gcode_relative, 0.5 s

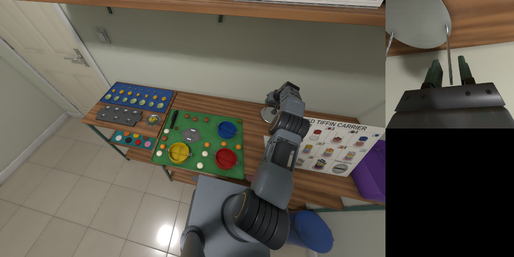R 761 -163 128, 46 4 -89, -10 99 0, 36. Base. Head 14 55. Camera 9 184 744, 55 14 -82, 25 -97 0

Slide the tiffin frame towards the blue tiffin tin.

G91 G1 X0.5 Y0.1 Z-2.0 A-0.5 B0.0 C-0.5 S0.0
